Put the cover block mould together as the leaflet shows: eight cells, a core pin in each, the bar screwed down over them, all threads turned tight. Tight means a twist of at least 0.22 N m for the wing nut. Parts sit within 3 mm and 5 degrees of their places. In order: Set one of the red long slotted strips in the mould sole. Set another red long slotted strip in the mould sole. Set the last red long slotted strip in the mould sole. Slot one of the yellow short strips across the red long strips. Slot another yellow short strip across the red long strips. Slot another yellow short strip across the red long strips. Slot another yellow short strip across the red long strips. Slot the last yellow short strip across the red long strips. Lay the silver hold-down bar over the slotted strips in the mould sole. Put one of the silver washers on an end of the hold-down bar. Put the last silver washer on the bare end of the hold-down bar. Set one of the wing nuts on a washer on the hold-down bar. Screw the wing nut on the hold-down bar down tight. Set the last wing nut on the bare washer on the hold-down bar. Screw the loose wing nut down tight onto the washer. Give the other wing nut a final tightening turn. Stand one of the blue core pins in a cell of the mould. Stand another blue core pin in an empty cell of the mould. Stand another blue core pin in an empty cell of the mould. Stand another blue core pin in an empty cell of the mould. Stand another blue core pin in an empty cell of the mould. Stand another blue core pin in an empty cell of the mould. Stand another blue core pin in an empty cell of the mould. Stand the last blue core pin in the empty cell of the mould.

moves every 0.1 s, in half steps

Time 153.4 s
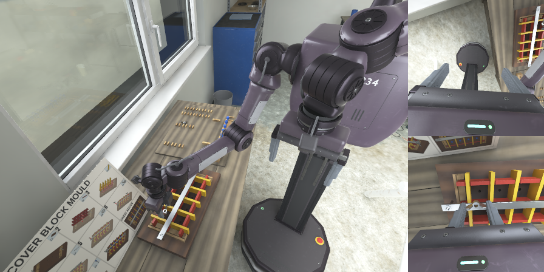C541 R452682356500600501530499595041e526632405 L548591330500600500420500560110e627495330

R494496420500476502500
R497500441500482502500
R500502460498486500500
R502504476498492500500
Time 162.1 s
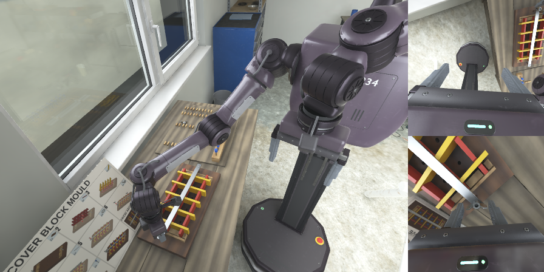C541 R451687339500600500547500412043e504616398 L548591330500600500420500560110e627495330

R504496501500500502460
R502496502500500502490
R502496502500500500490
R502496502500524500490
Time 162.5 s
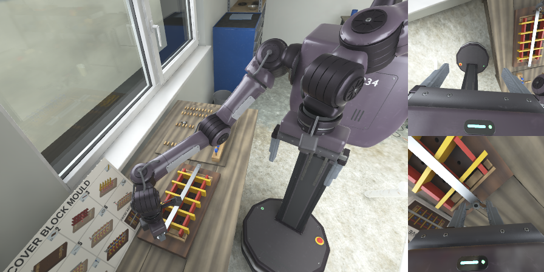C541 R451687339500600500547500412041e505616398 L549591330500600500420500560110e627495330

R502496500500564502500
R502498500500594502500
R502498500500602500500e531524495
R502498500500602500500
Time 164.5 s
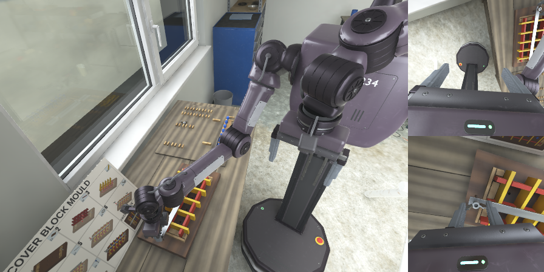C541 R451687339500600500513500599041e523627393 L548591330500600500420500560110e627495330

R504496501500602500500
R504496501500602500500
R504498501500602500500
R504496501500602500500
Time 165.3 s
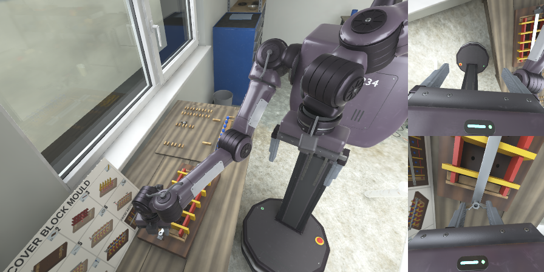C541 R451687339500600500599500487041e521618381 L548591330500600500420500560110e627495330

R504496501500602500500
R502496500500602500500
R502496500500602500500
R504496501500578500500
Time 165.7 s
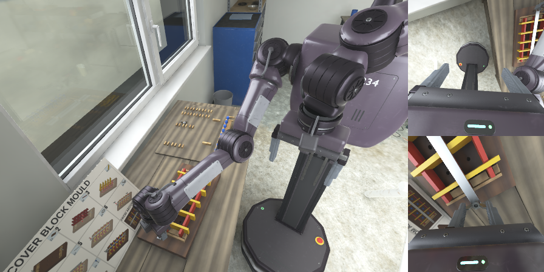C541 R451687339500600500561500421041e520612374 L549591330500600500420500560110e627495330

R504496501500536500500
hold
hold
hold
hold
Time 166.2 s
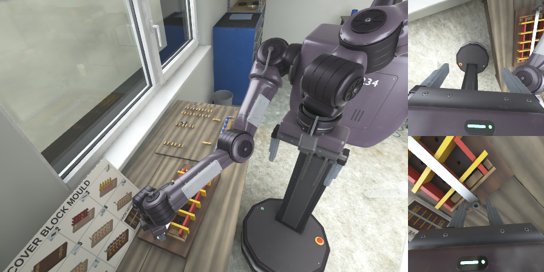C541 R451687339500600500547500412041e520611373 L548591330500600500420500560110e627495330

hold
hold
R504494503
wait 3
R504494501500500500511
hold
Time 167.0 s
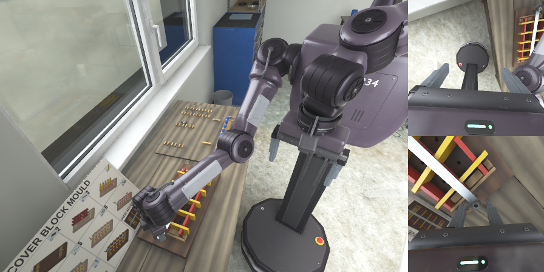C541 R451687339500600500548500412041e520611373 L548591330500600500420500560110e627495330

hold
hold
hold
hold
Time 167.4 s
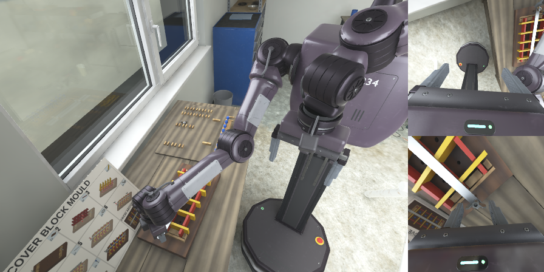C541 R451687339500600500548500412052e520611373 L549591330500600500420500560110e627495330

R504498503500494500500
R504498503500458500500
R504498503500418500500e501520520
R504498503500400500500
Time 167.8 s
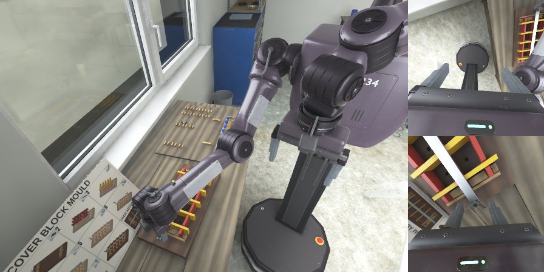C541 R451687339500600500573500431052e520613375 L548591330500600500420500560110e627495330

R504498503500398500500
R504498503500398500500
R504498503500398500500
R504498501500398500500
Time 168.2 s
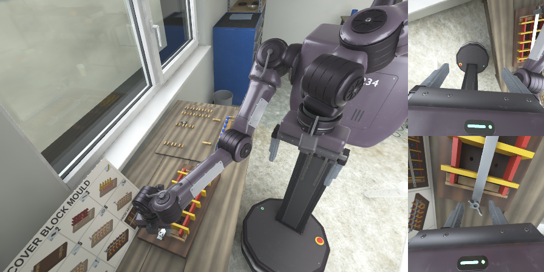C541 R451687339500600501600500504052e521619381 L548591330500600500420500560110e627495330

R502496500500398500500
R504498501498398500500
R504498503498398500500
R504498503500398500500
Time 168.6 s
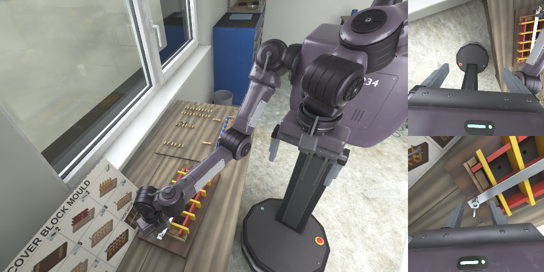C541 R451687339500600500568500574052e522624388 L548591330500600500420500560110e627495330

R502496500500400500500
R502496500500400500500
R502498500500398500500
R504498501500398500500
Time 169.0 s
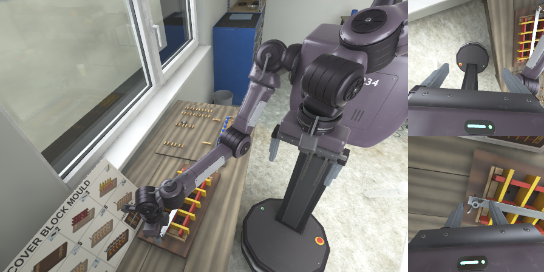C541 R451687339500600501496499600052e523627393 L548591330500600500420500560110e627495330

R502496500498398500500
R502498502500398500500
R502498500500398500500
R504498501500400500500
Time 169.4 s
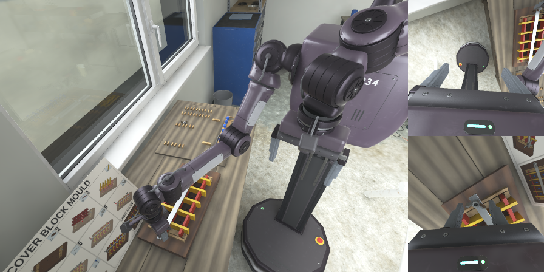C541 R451687339500600500427499568052e523628396 L548591330500600500420500560110e627495330

R504498501500398500500
R504498501500398500500
R502498500500400500500
R502498500500398500500
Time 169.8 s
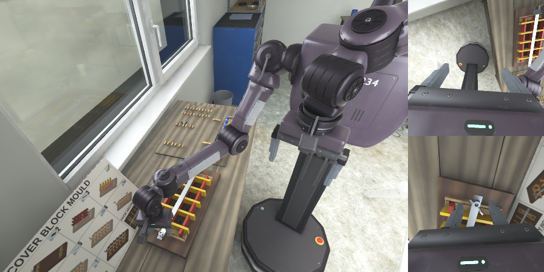C541 R451687339499600500400499496052e521627397 L548591330500600500420500560110e627495330

R502496500500398500500
R504496501500398500500
R504498501500398498500
R502498500500400498500
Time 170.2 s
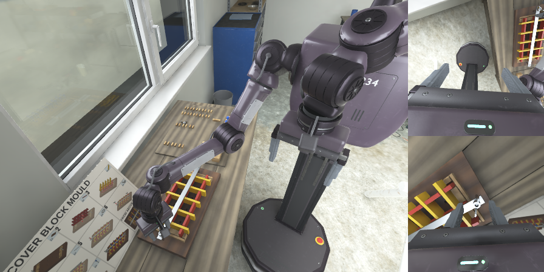C541 R451687339500600500433500426052e516625397 L548591330500600500420500560110e627495330

R502496500500400500500
R504496501500398500500
R504496501500398500500
R504496503500398500500
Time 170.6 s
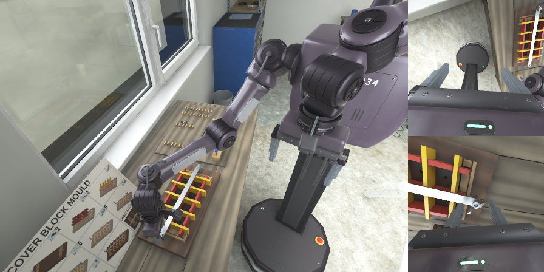C541 R451687339499600500504500400052e510620398 L548591330500600500420500560110e627495330

R504498503500406500500
R504498501500442500500
hold
R504496501
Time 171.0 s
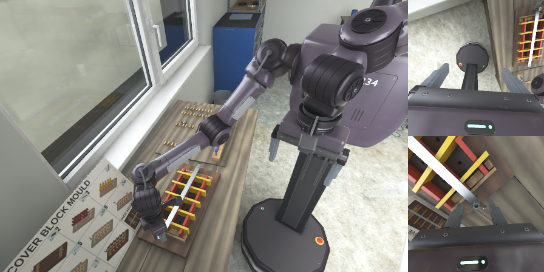C541 R451687339499600500548501412052e505617399 L548591330500600500420500560110e627495330

R504496501500502500460
R504496501500500500460
R504496501500500500460
R502498500500502500460
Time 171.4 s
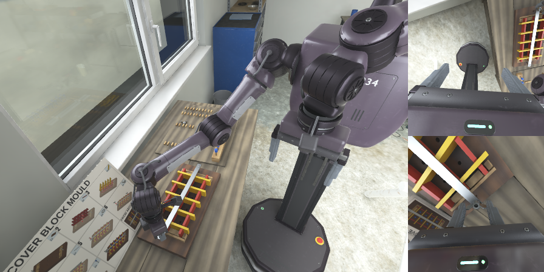C541 R451687339500600500548500412041e505617398 L548591330500600500420500560110e627495330

R502498500500502500490
R502498500500500500490
R502498500500506500490
R502498500500544500500
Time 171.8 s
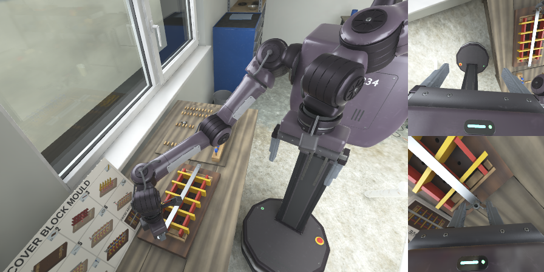C541 R451687339500600500546500411041e505617398 L549591330500600500420500560110e627495330

R502498500498584500500
R502498500498600500500
R502498502500604500500
R502498502500604502500
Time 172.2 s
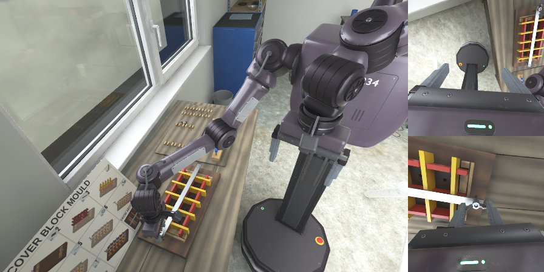C541 R451687339500600500478500402041e511621397 L549591330500600500420500560110e627495330

R502498502500604502500
R504498503500602500500
R504498503500602500500
R504498503500602502500
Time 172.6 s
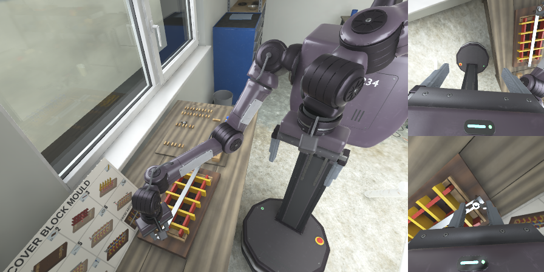C541 R451687339500600500415500447041e517625397 L548591330500600500420500560110e627495330

R504498503500602502500
R503498505500602502500
R505498505500602502500
R505498505500602502500
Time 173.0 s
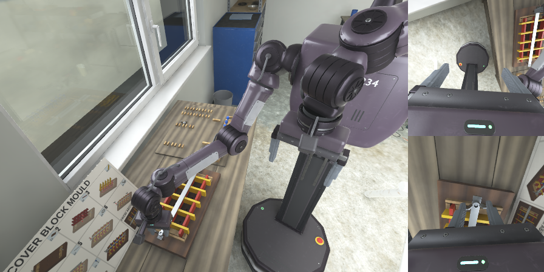C541 R451687339500600500403500522041e521627397 L548591330500600500420500560110e627495330

R505498505500602502500
R506498503500602500500
R506498503502602500500
R508498503502602500500
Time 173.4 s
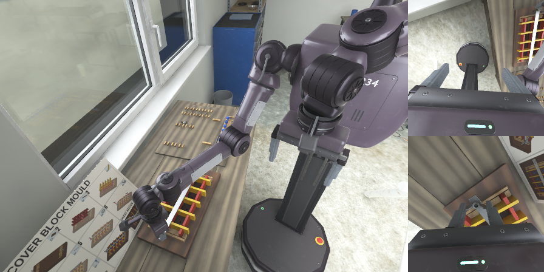C541 R451687339499600499447500585041e523628396 L548591330500600500420500560110e627495330

R508498503500602500500
R508498503500602498500
R508498503500602498500
R508498501500602500500
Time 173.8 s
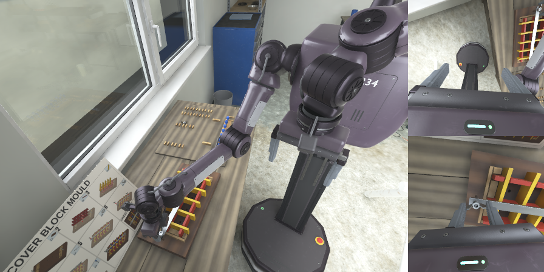C541 R451687339499600500523500597041e523627393 L548591330500600500420500560110e627495330

R508498501500602500500e491478466
R508498501500602498500e490476462
R506498501500602500500
R506498501500602500500
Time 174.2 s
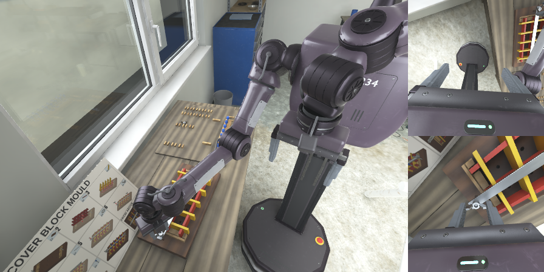C541 R451687339499600500585500552041e522623387 L548591330500600500420500560110e627495330

R506498501498600500500
R506498499498602500500
R504498499500602500500
R504498499500602500500
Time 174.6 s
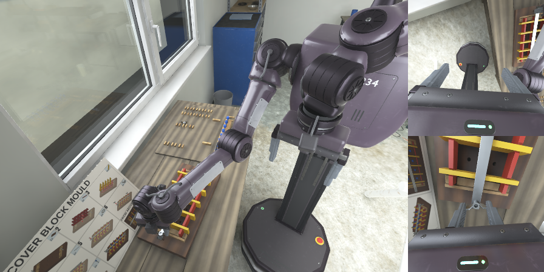C541 R451687340500600500597500477041e521617379 L549591330500600500420500560110e627495330

R504498501500602500500
R504498501500602500500
R504498501500594500500
R504498501500558500500
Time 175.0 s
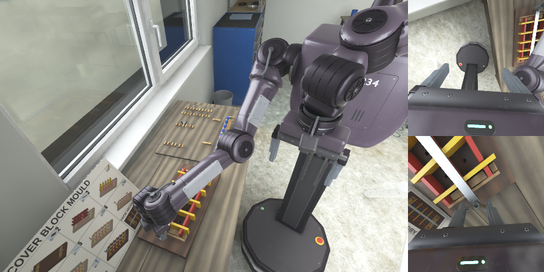C541 R451687339500600500554500416041e520611373 L549591330500600500420500560110e627495330

R502498500500520500500
hold
hold
R502498500500500500511
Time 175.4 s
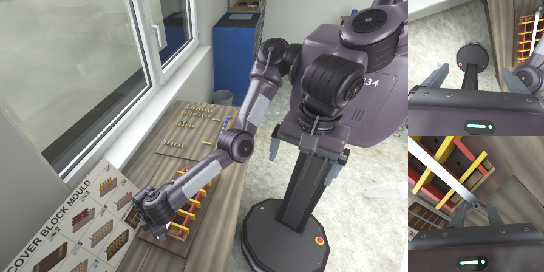C541 R451687339500600500546500411041e520611373 L549591330500600500420500560110e627495330

hold
hold
hold
R504496503500492500500
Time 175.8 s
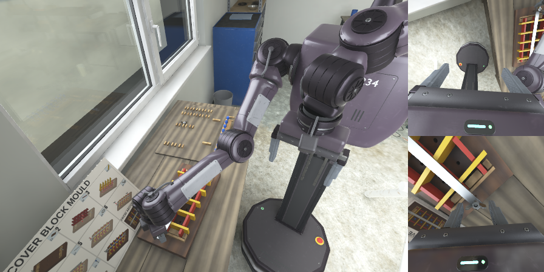C541 R451687339500600500547500412052e520611373 L548591330500600500420500560110e627495330

R504496503500456502500e500512512
R504496503500416502500
R504496503500400500500
R502496502500398500500
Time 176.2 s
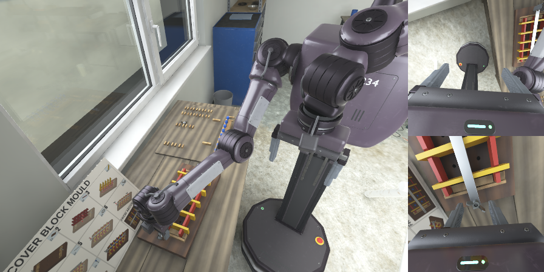C541 R451687339499600500589501455052e521614376 L549591330500600500420500560110e627495330

R504498501500396500500e499524530
R504498501500396500500
R504498503500398500500
R504498503500398500500
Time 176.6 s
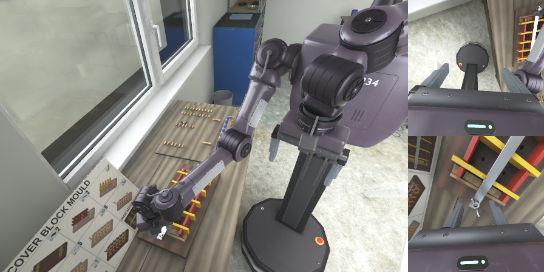C541 R451687339499600500595500532052e521620383 L548591330500600500420500560110e627495330

R504498501500398500500
R502496500500400500500
R502496500500400500500
R502498500500398500500
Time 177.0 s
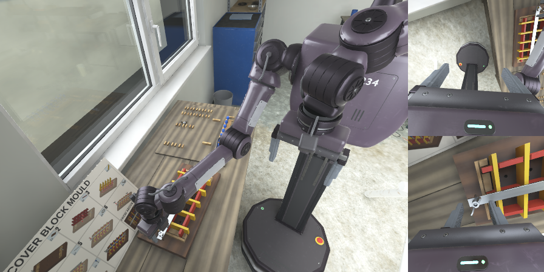C541 R451687339500600501544500590052e522625390 L548591330500600500420500560110e627495330

R502498502500398500500
R504498501498398500500
R504498501500398498500
R502496500500398500500
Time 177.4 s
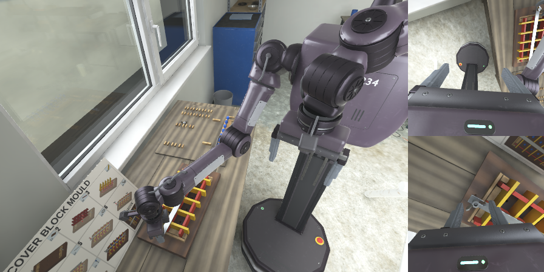C541 R451687339500600501467499594052e523627394 L548591330500600500420500560110e627495330

R502498500500398500500
R504498501500398500500
R502498500500398500500
R504498501500398500500
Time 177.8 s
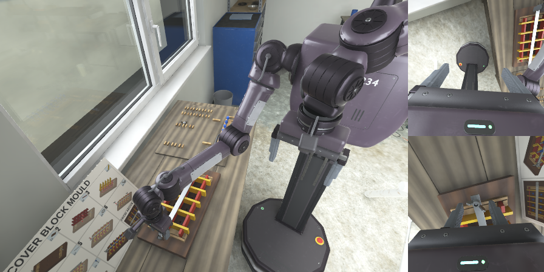C541 R451687339499600500410499543052e522628396 L548591330500600500420500560110e627495330

R504498501500398500500
R502498500500398500500
R502496500500398500500
R502496500500398498500
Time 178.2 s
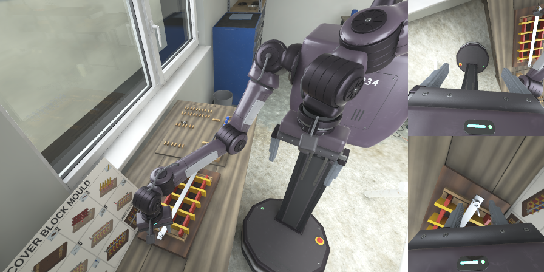C541 R451687339499600500406499467052e520627398 L548591330500600500420500560110e627495330

R504498501500398498500
R504498501500398500500
R504496501500398500500
R502496500500398500500
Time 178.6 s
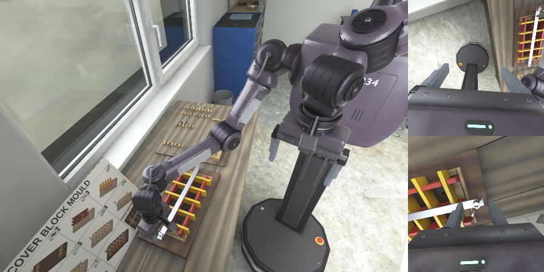C541 R451687339499600500457500410052e515624398 L548591330500600500420500560110e627495330

R502498502500400500500
R504498503500398500500
R504496501500398498500
R504496501500406498500
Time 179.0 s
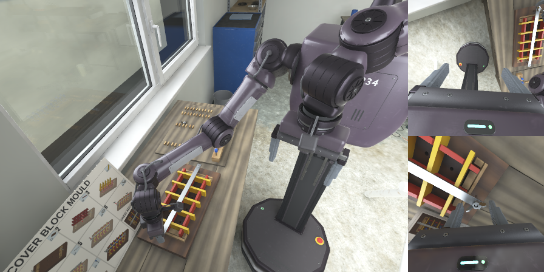C541 R451687339500600500533500406052e507618398 L548591330500600500420500560110e627495330

R504496503500442500500
R504496503500480500500
hold
R504498501500502500460
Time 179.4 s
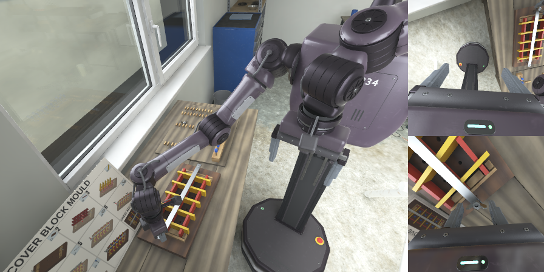C541 R451687339500600500549500413052e505616399 L548591330500600500420500560110e627495330

R504498501500502500460
R504498501500500500460
hold
R504496503500502500490
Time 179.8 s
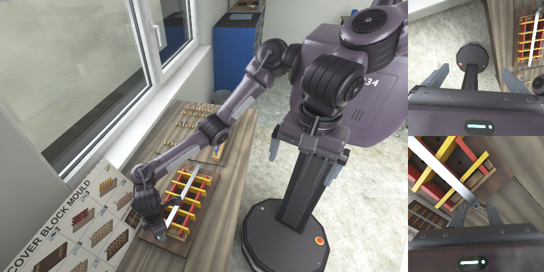C541 R451687339500600500549500413041e505616398 L548591330500600500420500560110e627495330

R504496501500502500490
R504496501500506500490
R504496501500542500500e515512496
R504496501500582500500
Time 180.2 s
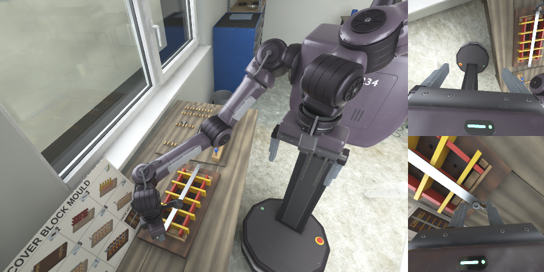C541 R451687339500600500536500407041e506617398 L548591330500600500420500560110e627495330

R502496500500600502500
R502496502500604502500
R502496502500604500500
R504496503500602500500
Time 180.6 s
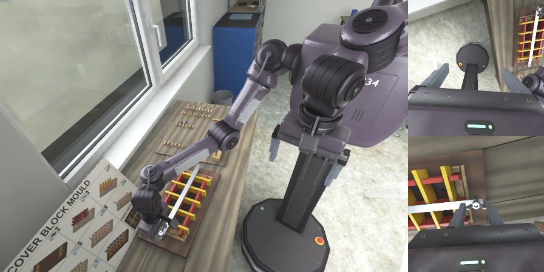C541 R451687339500600500451500413041e513622397 L549591330500600500420500560110e627495330

R504496503500602502500
R504496503500602502500
R504496503500602502500
R504496503500602502500
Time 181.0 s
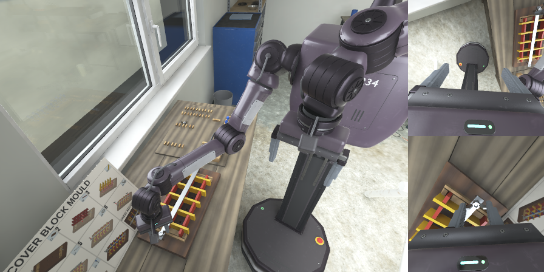C541 R451687339500600500404500473041e518626397 L548591330500600500420500560110e627495330

R506496503500602502500
R505496505500602502500
R505496505500602502500
R505496505500602502500
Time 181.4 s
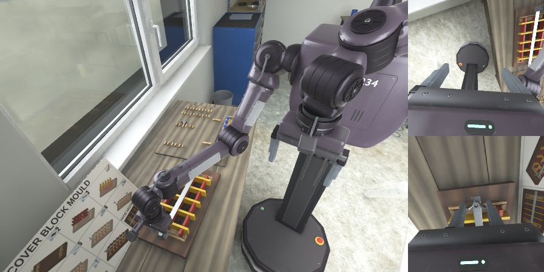C541 R451687339500600500413500549041e522628397 L548591330500600500420500560110e627495330

R506496503500602500500
R508496503502602500500
R508496503502602500500
R508496503500602500500
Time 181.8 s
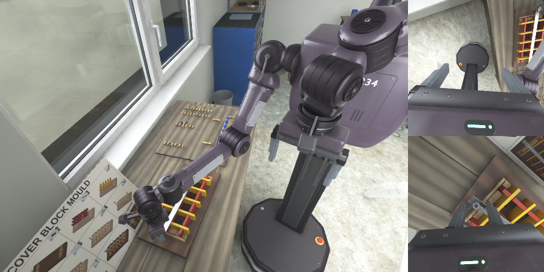C541 R451687339499600500473500596041e523628395 L548591330500600500420500560110e627495330

R506496503500602500500
R506496503500602500500
R506496501500602500500
R506496501500602500500
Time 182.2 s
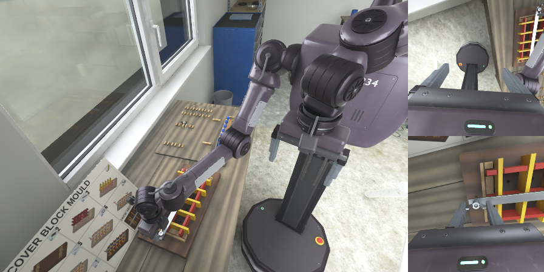C541 R451687339499600500549500587041e523626392 L548591330500600500420500560110e627495330

R506496501500600500500
R506496501498602500500
R506496501498602500500
R506496501500602500500
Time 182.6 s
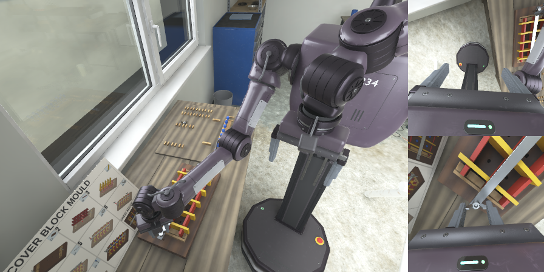C541 R451687340500600500596500527041e522622386 L548591330500600500420500560110e627495330

R504496501500602500500
R504496501500602500500
R504496501500602500500
R504496501500600500500
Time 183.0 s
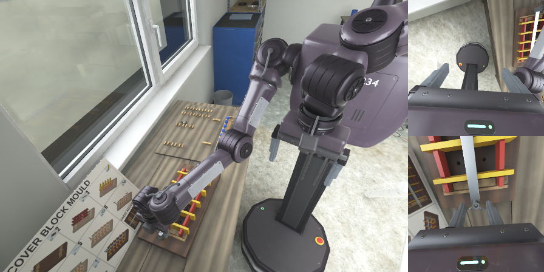C541 R451687339500600500587500451041e521616378 L549591330500600500420500560110e627495330

R502496500500600500500
R502496500500596500500
R502496500500560502500
hold
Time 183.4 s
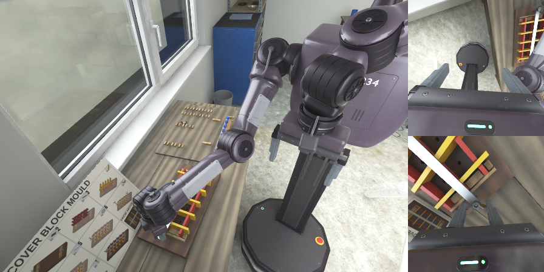C541 R451687339500600500548500412041e520611373 L548591330500600500420500560110e627495330

hold
hold
hold
R502496500500500500500
R502496500500500500511
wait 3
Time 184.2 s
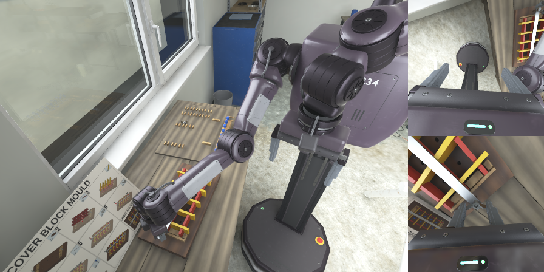C541 R451687339500600500548500412042e520611373 L549591330500600500420500560110e627495330

hold
hold
R504498503500476500500
R504498503500436500500
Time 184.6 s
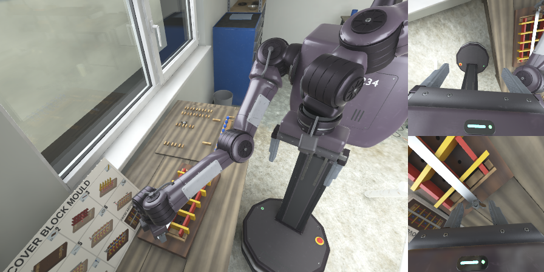C541 R451687339500600500554500416052e520611373 L548591330500600500420500560110e627495330

R504498503500408500500
R504498503500400500500e502524525
R504496501500398500500
R506498503500398500500
